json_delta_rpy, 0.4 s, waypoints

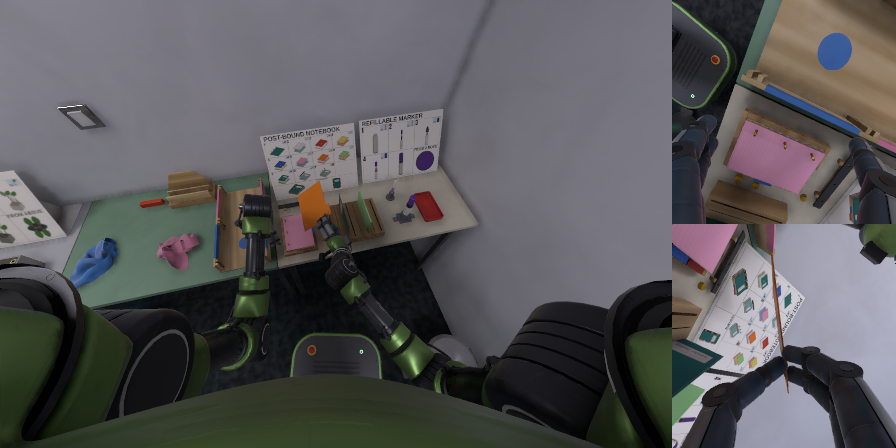R 536 52 970, 90 44 1, -27 53 81, 0, tips 0 -5 144, 12 7 146, -12 7 146. L 532 279 901, 0 0 -100, 82 57 0, 126, tips 0 75 145, 12 -74 147, -12 -74 147. Base. Head 2 58. Camera 101 2 1648, 52 1 -85, 3 -100 0

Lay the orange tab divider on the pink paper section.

{"right": {"position": {"x": -15.4, "y": 58.2, "z": -90.4}, "rotation": {"roll": 18.9, "pitch": 4.6, "yaw": 1.6}, "thumb": {"thumb_x": 0.0, "thumb_y": 27.9, "thumb_z": -18.9}, "index": {"index_x": 0.0, "index_y": -23.5, "index_z": -13.4}, "middle": {"middle_x": 0.0, "middle_y": -23.6, "middle_z": -13.5}}, "left": {"position": {"x": 0.0, "y": -0.1, "z": -0.1}}, "base": {"forward": -0.1, "left": 0.1, "turn_left": 0.0}}
